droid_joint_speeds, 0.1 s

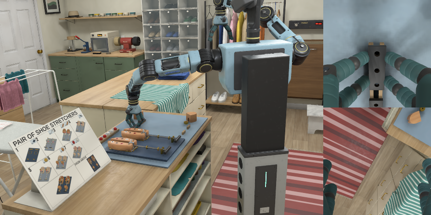R joints 134 -13 -120 36 147 -105 -45, 469 63 1375, 0 0 -100, 0 100 0, 112, tips 19 -66 131, 19 66 131, -19 66 131, -19 -66 131. L joints 37 86 -70 74 -85 58 48, 339 616 906, 0 0 -100, 47 88 0, 17, tips 19 16 131, 19 -17 131, -19 -17 131, -19 16 131. Torso joints 829. Base. Camera -1503 590 1605, 95 -7 -31, -9 -99 -5

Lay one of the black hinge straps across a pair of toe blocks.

[0.00, 0.00, 0.00, 0.00, 0.00, 0.00, 0.00, 0.00, 0.000, 0.000, 0.000, 0.000, 0.000, 0.000, 0.000, 0.000, 0.000, 0.000, 0.000, 0.000, 0.00, 0.00, 0.00, 0.00, 0.00, 0.00, 0.00, 0.98, 0.000, 0.000, 0.000, 0.000, 0.000, 0.000, 0.000, 0.000, 0.000, 0.000, 0.000, 0.000, 0.000, 0.000, 0.000, 0.00]
